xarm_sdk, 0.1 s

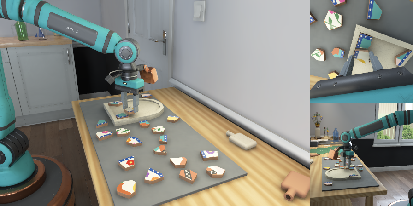R 412 -435 840, 0 0 -100, -11 99 0, 45. Camera -158 -1074 1204, 69 62 -38, 67 -75 0
arm.set_servo_cartesian([411.6, -434.7, 840.2, 180.0, 0.1, -173.4])
arm.set_gripper_position(350)

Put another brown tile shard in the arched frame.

arm.set_servo_cartesian([411.8, -434.7, 835.8, 179.9, 0.1, -173.9])
arm.set_gripper_position(321)
